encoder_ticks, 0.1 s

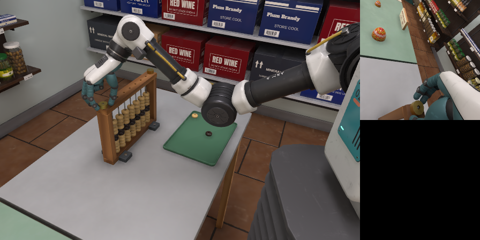R joints 47 17 86 35 -100 -25, 600 -285 229, 0 -1 -100, 84 54 -1, 27, tips 14 26 124, 24 68 126, 6 68 126, -10 40 62, -21 39 57. Torso joints 370. Base. Camera 340 381 650, 4 -82 -57, -100 -8 4
2581,2239,3032,2451,912,1761,27,14,26,124,24,68,126,6,68,126,-10,40,62,-21,39,57,370,0,0,2048

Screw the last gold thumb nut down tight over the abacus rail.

2648,2263,2912,2585,858,1541,6,15,31,124,24,61,126,6,63,126,-10,40,66,-21,39,60,370,0,0,2048
